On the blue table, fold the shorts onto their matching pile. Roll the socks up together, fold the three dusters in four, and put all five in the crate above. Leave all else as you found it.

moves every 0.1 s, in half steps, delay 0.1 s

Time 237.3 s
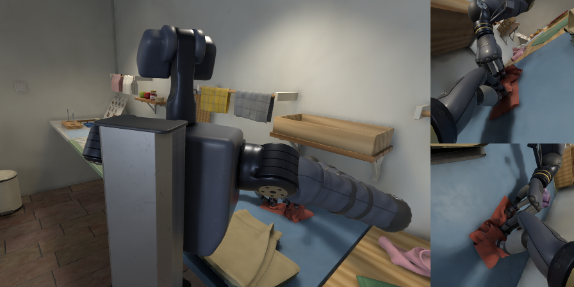C515 R594623476544590509423531556007t515534625i521556626m504556626r487550622l472552609e619573387 L574630488556579473429562534000t511450621i520453624m502448625r487453622l472451609e473584468

R513502490491498478500
R510502492491498484500
R507500495495498489500
hold
R499500498499500498500
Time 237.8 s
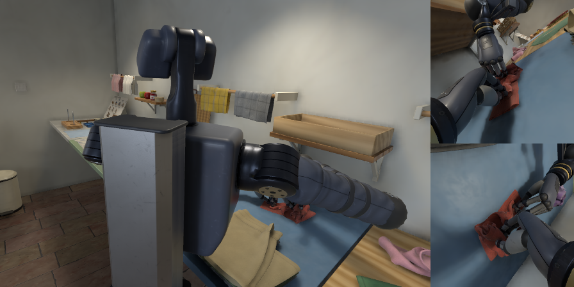C515 R597623474556582505428546552007t515534625i521556625m504556626r487550622l472552609e618573389 L574630489556579473429562534000t511450621i520453624m502448625r487453622l472451609e473584468

hold
hold
hold
R502502499497500497500
R506502498495502493500
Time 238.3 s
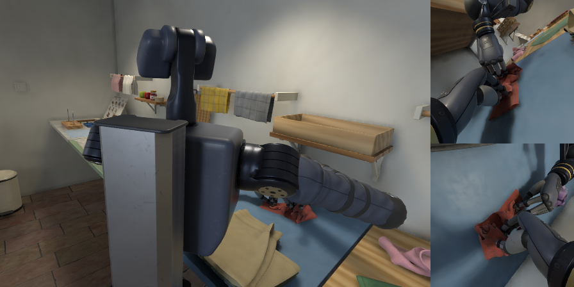C515 R598623474558582504429548552007t515534625i521556625m504556626r487550622l472552609e618573389 L574630488556579473429562534000t511450621i520453624m502448625r487453622l472451609e473584468

R506504498494502490500
R507504495491502489500
R507504495491504489500
R507504495491504489500
R507502495492502490500
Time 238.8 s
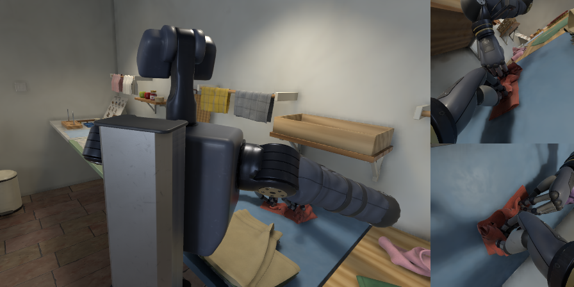C515 R600624472566575496436559549007t515534625i521556625m504556626r487550622l472552609e617575393 L574630488556579473429562534000t511450621i520453624m502448625r487453622l472451609e473584468

R504500498495502493500
R502500499
R500502500499500498500
hold
hold
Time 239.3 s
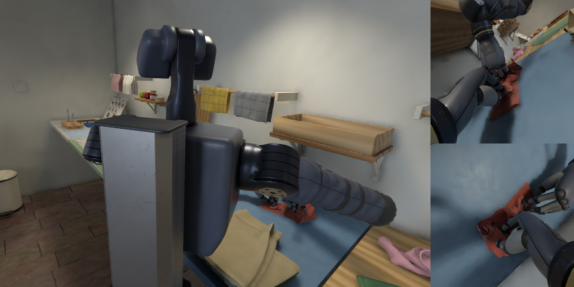C515 R600625472568573494438562548007t515534625i521556625m504556626r487550622l472552609e617575395 L574630488556579473429562534000t511450621i520453624m502448625r487453622l472451609e473584468

R501498497
R503496497t500497500i500504501m500505500r500507501l499506501
R505496496t500489500i500514501m500512500r500518501l499517502
R505496496t500484500i500518500m500517500r500522501l500525500
R503496497t500486500i500517499r500521499
R503496497i500514499m500511500
